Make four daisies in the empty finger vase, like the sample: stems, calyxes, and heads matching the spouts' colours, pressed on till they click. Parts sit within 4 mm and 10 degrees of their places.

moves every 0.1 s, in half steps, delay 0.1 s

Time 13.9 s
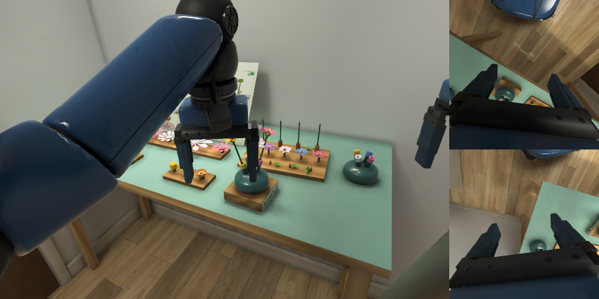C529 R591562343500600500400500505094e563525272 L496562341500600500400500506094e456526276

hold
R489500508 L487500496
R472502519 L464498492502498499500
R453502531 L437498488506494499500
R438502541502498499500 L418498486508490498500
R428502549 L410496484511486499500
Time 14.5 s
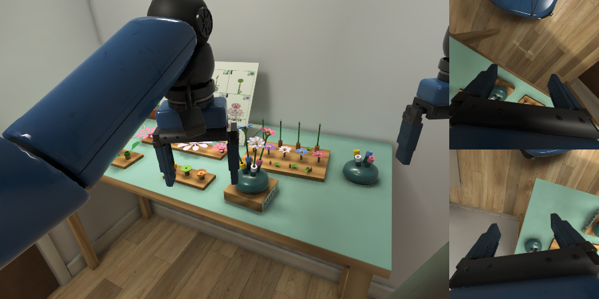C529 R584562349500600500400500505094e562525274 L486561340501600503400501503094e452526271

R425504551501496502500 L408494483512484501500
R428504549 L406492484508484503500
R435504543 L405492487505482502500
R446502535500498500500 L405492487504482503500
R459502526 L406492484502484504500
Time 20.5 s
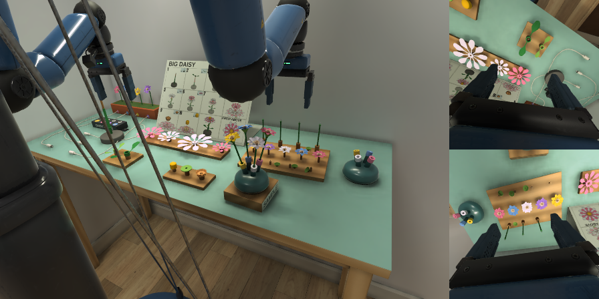C529 R540564429500600500410500544094e506523359 L412558451502599510402500519094e396525371

hold
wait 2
R500504500 L500502500
R500514500e500514500 L500514500e500514500
R500524500e500528500 L500526500e500528500
R499524499e500530500 L500526500e500530500
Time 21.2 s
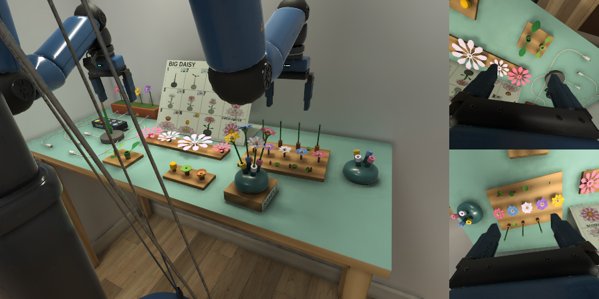C529 R540566429500600500410500544094e506524359 L412560451502599510402500519094e396526371

R500514500e500516500 L500514500e500516500
hold
hold
hold
R517496504504502496500
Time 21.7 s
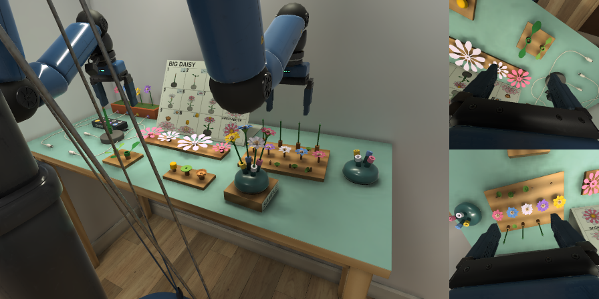C529 R540569429500600500410500544094e506528359 L412563451502599510402500519094e396530371

R534496507510502493474
R545508508517504489500
R551524508523506487460
R548534508528508483460
R542538508529508482460
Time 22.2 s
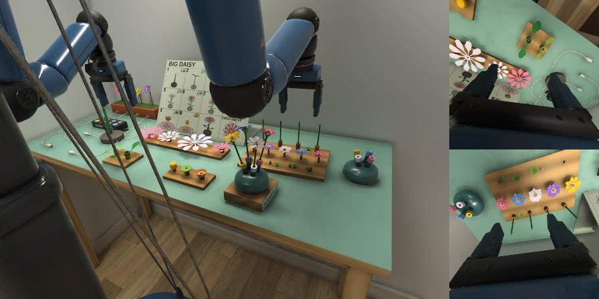C529 R551572431509599514412501548075e506528356 L412563451502599510402500519094e396530371

R538538509531508483460
R539540510531508483472
R541542512528506483500
R539542513525506486500
R532542514516504491500
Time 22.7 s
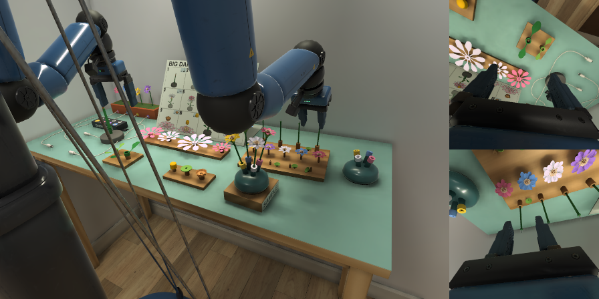C529 R562583434525589538416501554035e501530346 L412563451502599510402500519094e396530371

R522540515
R516536518
R511534517
R508526515
R505518509
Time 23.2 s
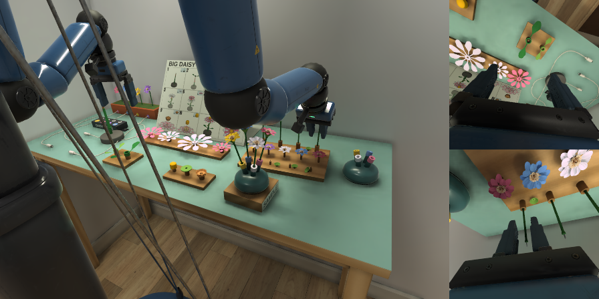C529 R567593438528586542416501555026e504530349 L412563451502599510402500519094e396530371

R504508504
hold
R499500499
hold
hold
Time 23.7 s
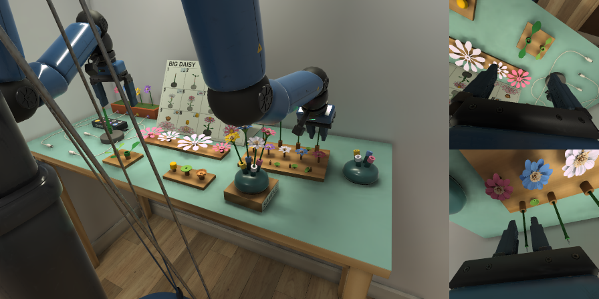C529 R568595439528586542416501555026e505529350 L412563451502599510402500519094e396530371

hold
R500500500501500501474 L500498500
hold
hold
hold
hold
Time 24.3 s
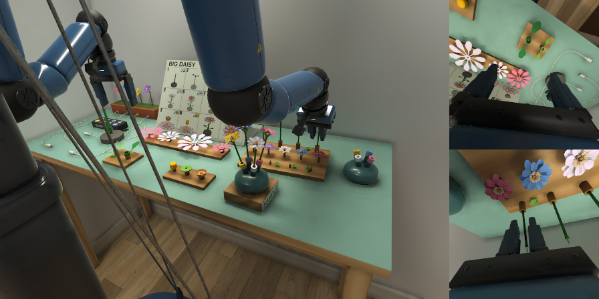C529 R568595439528586543416500555013e505529350 L412563451502599510402500519094e396530371

hold
hold
hold
hold
hold
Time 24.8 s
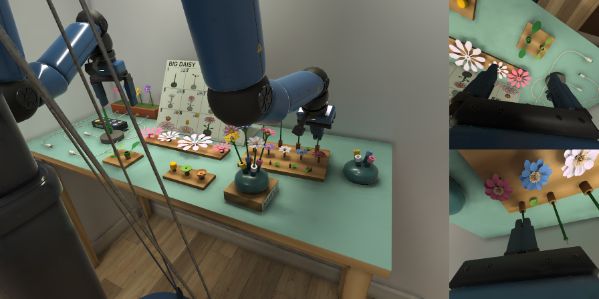C529 R568595439528586543416500555003e505529350 L412563451502599510402500519094e396530371

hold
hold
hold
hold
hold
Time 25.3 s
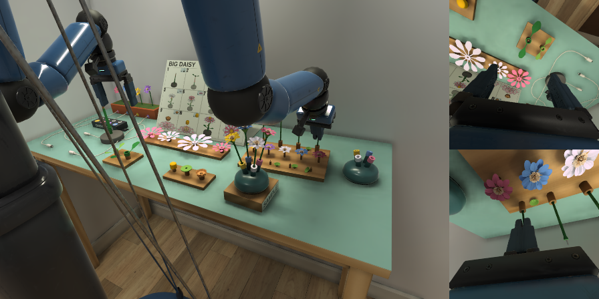C529 R568595439528586543416500555003e505529350 L412563451502599510402500519094e396530371

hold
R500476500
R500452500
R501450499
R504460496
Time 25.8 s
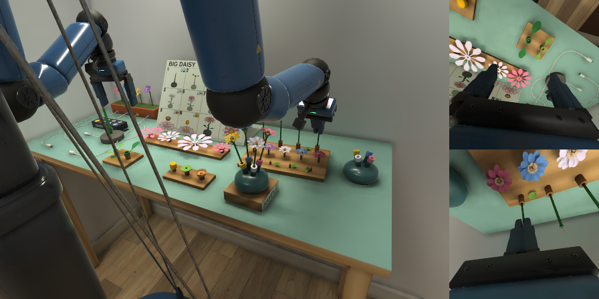C529 R568588439528586543416500555004e504530350 L412563451502599510402500519094e396530371

R519466488499502501500
R538470476497506506500
R557466464494512511500
R570462452489518515500
R575460445486520518500
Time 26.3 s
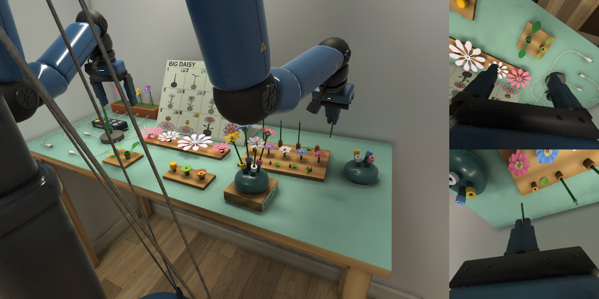C529 R577579432525589538420497560003e507529350 L412563451502599510402500519094e396530371

R575464440485522519500
R570476434486520518500
R561490433488516514500
R545506445491512508500
R529516463496506504500
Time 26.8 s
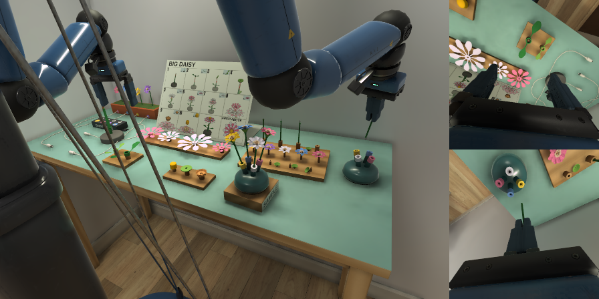C529 R596573415516596524433493574003e521525355 L412563451502599510402500519094e396530371

R509520481
R498520491
R494514497
hold
hold
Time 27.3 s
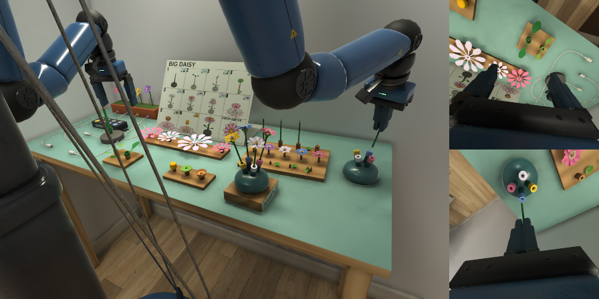C529 R598577411515596522434493575003e522525354 L412563451502599510402500519094e396530371

hold
R499504501
R497508503
R496510501
R496514498
R494518497
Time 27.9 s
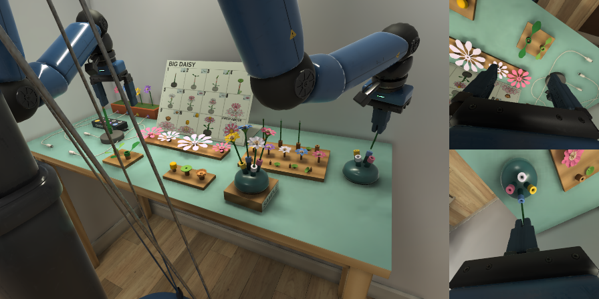C529 R597579412516596522434493575003e522525354 L412563451502599510402500519094e396530371

R493522495
R493524495
R492526497
R494520497
R494514497
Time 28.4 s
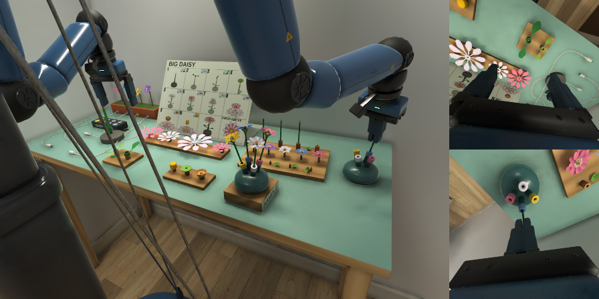C529 R595586411516596522434493575003e520526353 L412563451502599510402500519094e396530371

R496508498
hold
hold
hold
R500498500500500500523
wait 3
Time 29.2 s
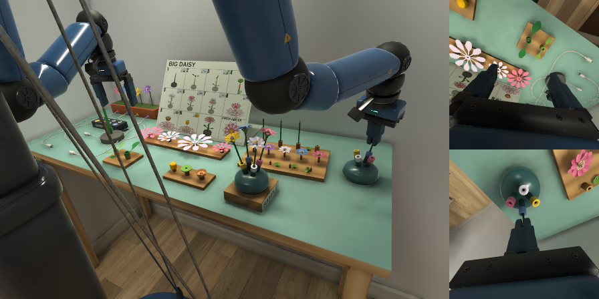C529 R595587410516596522434494575003e519526353 L412563451502599510402500519094e396530371

hold
R500500500
R497488497
R495466491
R491458490
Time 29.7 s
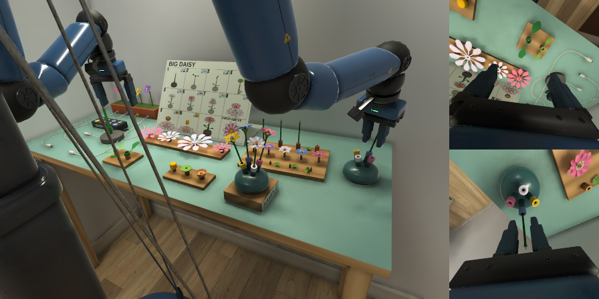C529 R595586410516596522434494575026e519526353 L412563451502599510402500519094e396530371

R488464492
R477474502
R461482514501498499500
R441488530504492496500
R424486545507488493500
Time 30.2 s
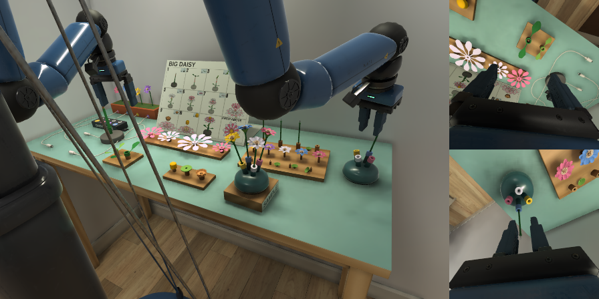C529 R589577410516596523433494574026e515528350 L412563451502599510402500519094e396530371

R420484554508486490500
R421486562510486488500
R422490566512486486500
R425496569511484485500
R429508568509484486500
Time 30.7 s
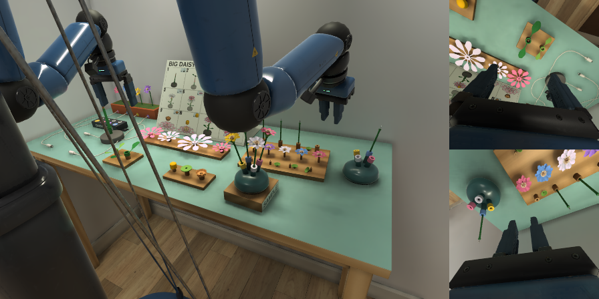C529 R568574425523592533424495565026e503530346 L412563451502599510402500519094e396530371

R432524562509486486500
R445540550509488489500
R463554531507492493500
R484558515504496496500
R499550511
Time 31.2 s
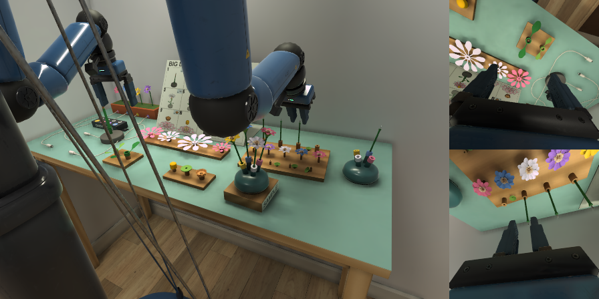C529 R552582440529586543417500555026e499531344 L412563451502599510402500519094e396530371

R511538515
R512534516
R511530515
R508522512
R505512509
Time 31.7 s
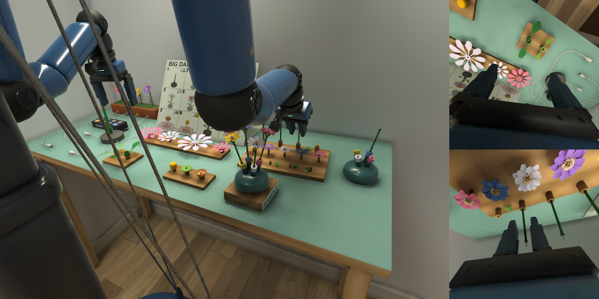C529 R553594444529585543416500555026e501530348 L412563451502599510402500519094e396530371

hold
hold
hold
R500500497500500500474
hold
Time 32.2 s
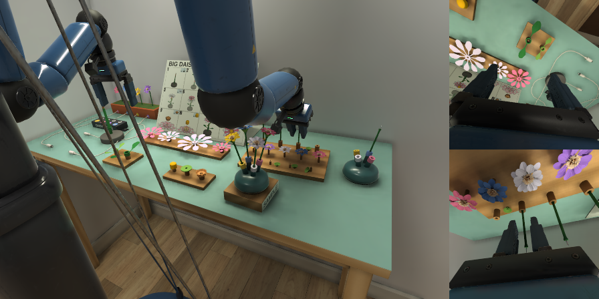C529 R554595445529585544416500555026e501530350 L412563451502599510402500519094e396530371

hold
hold
hold
hold
hold
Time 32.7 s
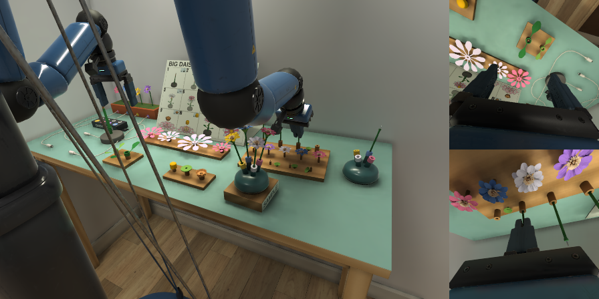C529 R554595445529585544416500555003e501530349 L412563451502599510402500519094e396530371

hold
R500474500
R501452499
R500452497
R503460494
R512466481503502500500
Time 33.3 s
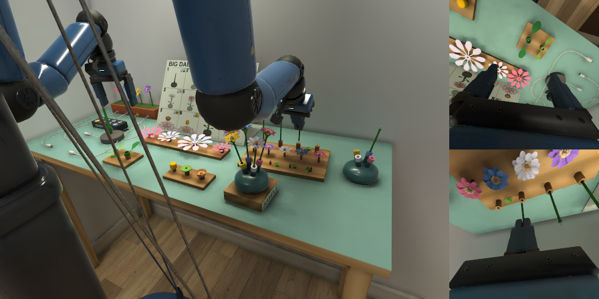C529 R554587445529585544416500555003e501530348 L412563451502599510402500519094e396530371

R523472463504508502500
R535470444507514502500
R546464428510520505500
R550462419512524508500
R555464420514528509500
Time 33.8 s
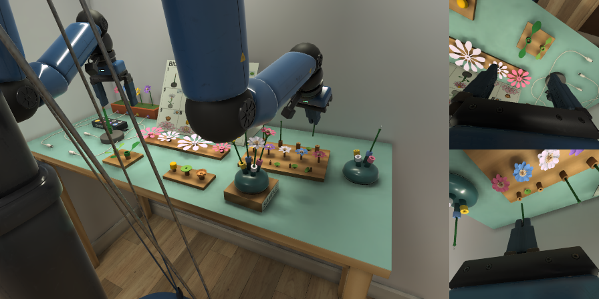C529 R563577430531583545424494564003e498531340 L412563451502599510402500519094e396530371

R560468423512530510500
R564476425512530510500
R568488427509530510500
R573496428508528512500
R572504434505522512500
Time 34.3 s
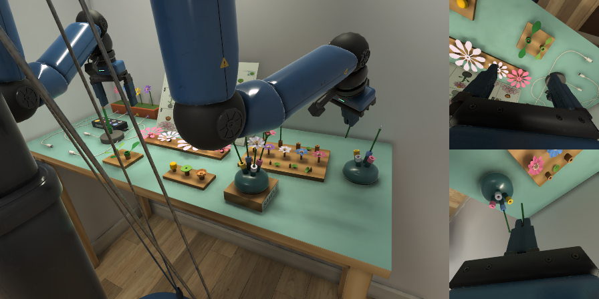C529 R580571409536582546446478581003e494531336 L412563451502599510402500519094e396530371

R565512441504518510500
R549516456503512506500
R530518473
R513520491
R501520501
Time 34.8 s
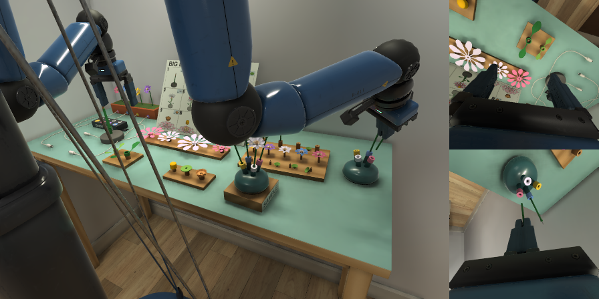C529 R594575397536582544457473586003e500531338 L412563451502599510402500519094e396530371

R496514504
hold
hold
hold
R497504500
R494510503
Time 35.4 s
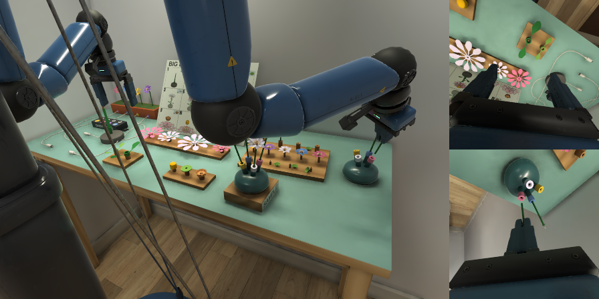C529 R594577397536582544457473586003e500531338 L412563451502599510402500519094e396530371

R494512503
R497514503
R497518506
R497522506
R497524506
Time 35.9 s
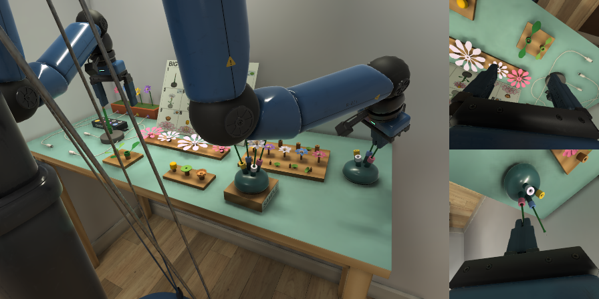C529 R592582399536582544457473586002e499531338 L412563451502599510402500519094e396530371

R495524507
R497520506
R497516503
R499508501
hold
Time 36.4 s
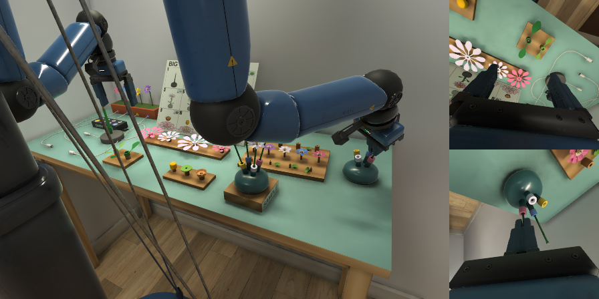C529 R592587400536582544457473586003e499531338 L412563451502599510402500519094e396530371

hold
R500498500501500501523
hold
hold
hold
hold
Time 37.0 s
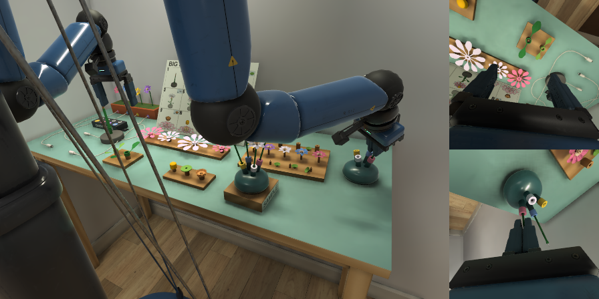C529 R592587400535582545457472586014e500531338 L412563451502599510402500519094e396530371

hold
R497498497
R491480490
R484464482
R480466483
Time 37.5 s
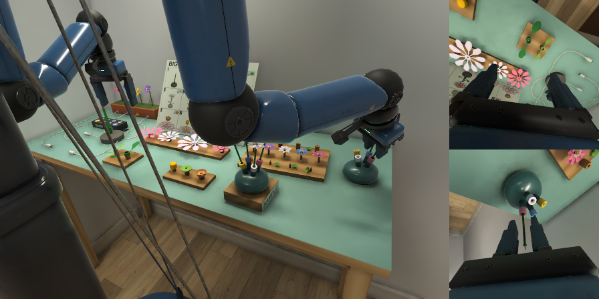C529 R591586399535582545457472586026e498531338 L412563451502599510402500519094e396530371

R476476492
R461486511496496501500
R442496529490488504500
R429496546484482506500
R421492559480476508500
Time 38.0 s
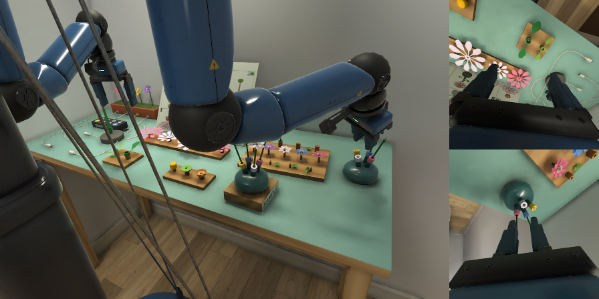C529 R581580400533584543454475585026e493531335 L412563451502599510402500519094e396530371

R423484567480472505500
R430480572482470501500
R437476576486468497500
R441476578489466494500
R444480584495466491500
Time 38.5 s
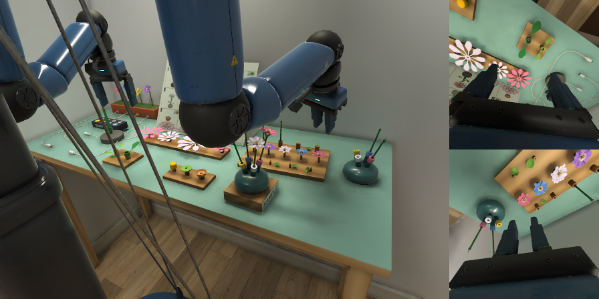C529 R561576418521592534433488573026e496531338 L412563451502599510402500519094e396530371

R444488587501466489500
R441508581505468485500
R440530574509472483500
R444550554512478486500
R453560537512484489500
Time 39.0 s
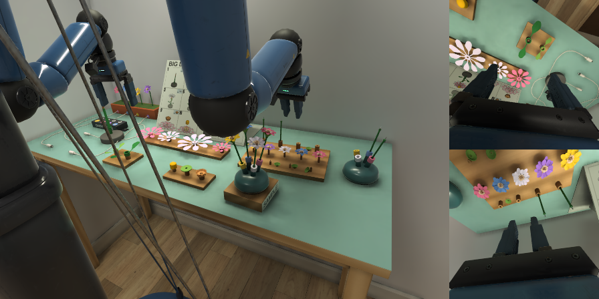C529 R545576440522589541413499550026e498531344 L412563451502599510402500519094e396530371

R472556523
R491546517
R505540520
R510540520
R509532516
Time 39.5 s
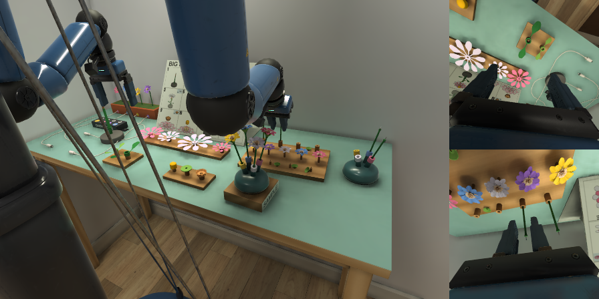C529 R539590448523585546410501544026e498530346 L412563451502599510402500519094e396530371

R507522510500498500500
hold
hold
R499500499
hold
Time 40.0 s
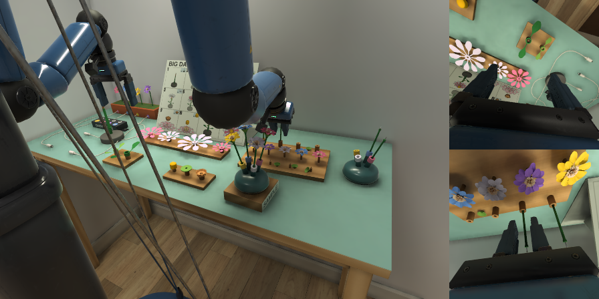C529 R540595451523585547410501543026e500530350 L412563451502599510402500519094e396530371

R500500500500500500474
hold
hold
hold
hold
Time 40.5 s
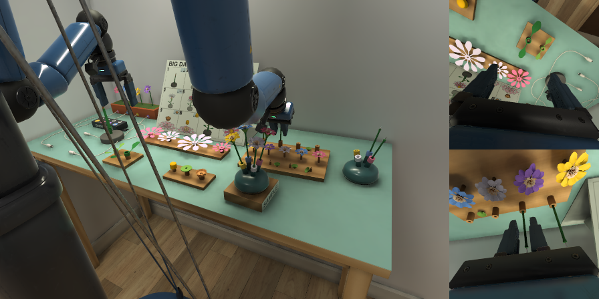C529 R540595451523585547410501543016e500530350 L412563451502599510402500519094e396530371

hold
hold
hold
R500476500
R500454500
R500450500
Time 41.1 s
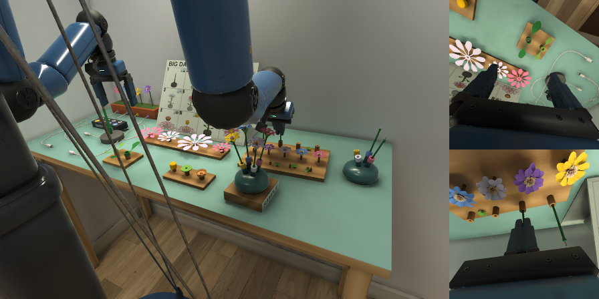C529 R540593451523585547410501543003e499530349 L412563451502599510402500519094e396530371

R504458496500502500500
R516466482496506501500
R531472466491510502500
R543472450486516502500
R554472437481524503500
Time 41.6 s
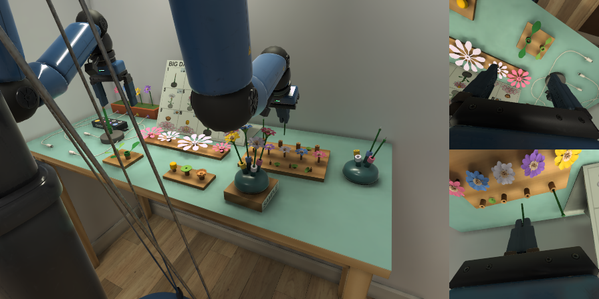C529 R544582447524587543412501547003e499530348 L412563451502599510402500519094e396530371

R557472432486530502500
R557472432490534498500
R555474433496534493500
R552474436503532489500
R550478439512530486500
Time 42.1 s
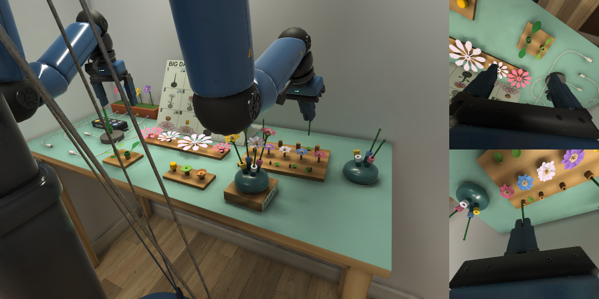C529 R559575429533591526428507569003e500531345 L412563451502599510402500519094e396530371

R547482441515528484500
R542488442518524481500
R538492444522520480500
R537500442522516480500
R535508444521514478500
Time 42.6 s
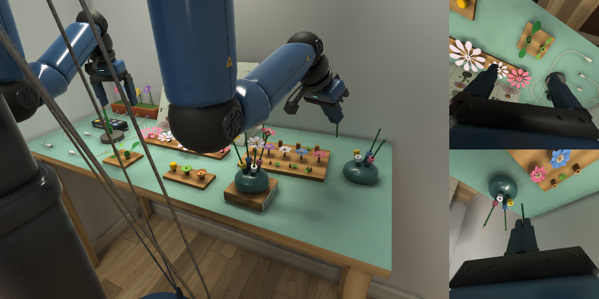C529 R571570413553580529448504585003e492531332 L412563451502599510402500519094e396530371

R529518452515510484500
R523526466509506489500
R515528484
R509526498
hold
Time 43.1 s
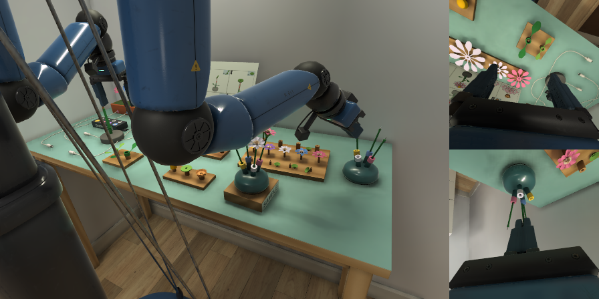C529 R578576402565568533455499589003e484530325 L412563451502599510402500519094e396530371

R500504500
hold
hold
R499504499
R499510499
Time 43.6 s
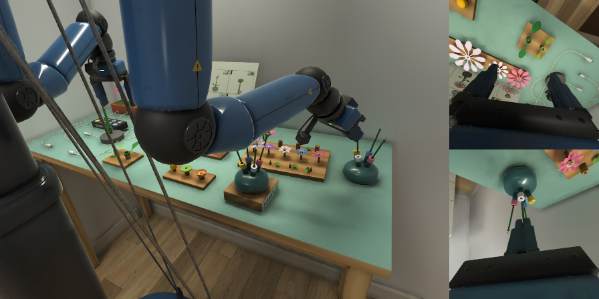C529 R579577402565568533455499589003e484530326 L412563451502599510402500519094e396530371

R500514500
R503516503
R506518503
R506522503
R506524503
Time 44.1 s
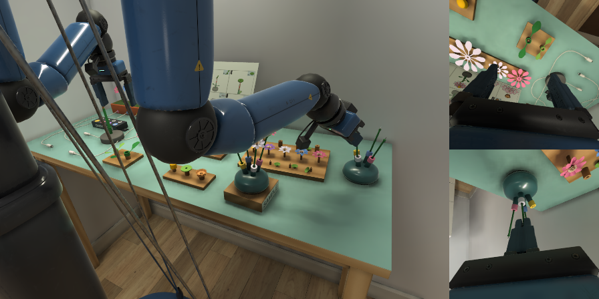C529 R579581402565568533455499589003e485530327 L412563451502599510402500519094e396530371

R506524503
R504520502
R504516502
hold
R500502500
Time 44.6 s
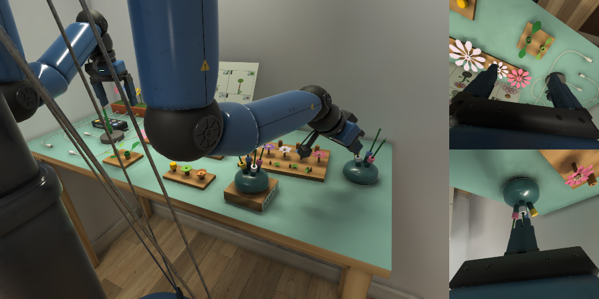C529 R581587403565568533455499589003e487531328 L412563451502599510402500519094e396530371

hold
hold
R500500500500500500524
hold
R500498500
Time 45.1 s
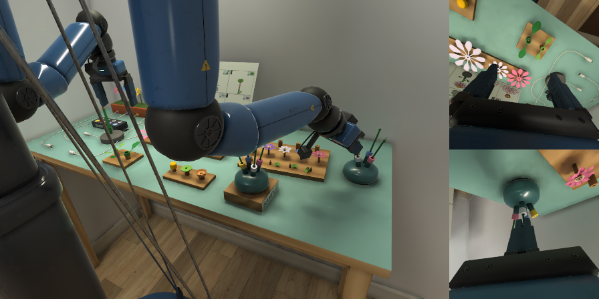C529 R581588403565568533455499589003e487531329 L412563451502599510402500519094e396530371

hold
hold
hold
R496498498
R483484491
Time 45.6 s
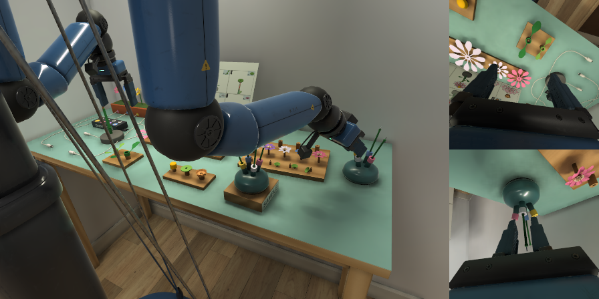C529 R581587403565568533455499589027e487531329 L412563451502599510402500519094e396530371

R470468484
R467462484499500501500
R467464487495498507500
R468466494488496514500
R469466504482494519500
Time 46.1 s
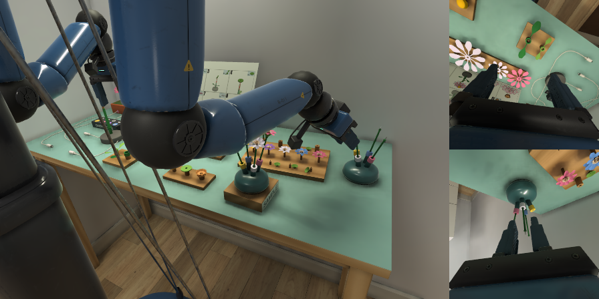C529 R573579399562572532454500589027e482529323 L412563451502599510402500519094e396530371

R468468518478492523500
R468470527476490524500
R467476532475490526500
R469484537475488526500
R471488543475486523500
